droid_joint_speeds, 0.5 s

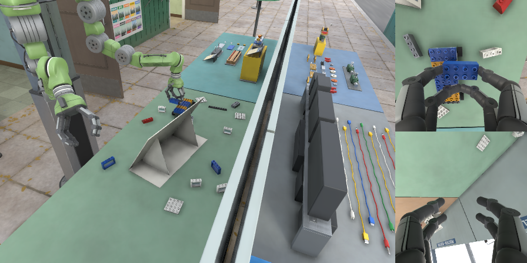R joints 32 -9 67 76 148 103 85, 563 -500 357, 63 -39 -67, 73 59 34, 60, tips 18 -38 146, 18 38 147, -18 38 147, -18 -38 147. L joints 8 0 59 39 43 -122 30, 546 262 97, 0 -1 -100, -100 6 0, 56, tips 18 35 146, 18 -38 146, -18 -5 139, -18 5 139. Torso joints 800. Base. Camera 1110 -963 880, -25 75 -61, 94 35 5

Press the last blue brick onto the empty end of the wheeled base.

[0.00, 0.00, 0.00, 0.00, 0.00, 0.00, 0.00, 0.52, 0.000, 0.000, 0.000, 0.000, 0.000, 0.000, 0.000, 0.000, 0.000, 0.000, 0.000, 0.000, 0.40, 0.68, -0.52, -0.34, -0.15, 0.26, -0.43, 0.67, 0.000, 0.000, 0.000, 0.000, 0.000, 0.000, 0.000, 0.000, 0.000, 0.000, 0.000, 0.000, 0.000, 0.000, 0.000, 0.000]
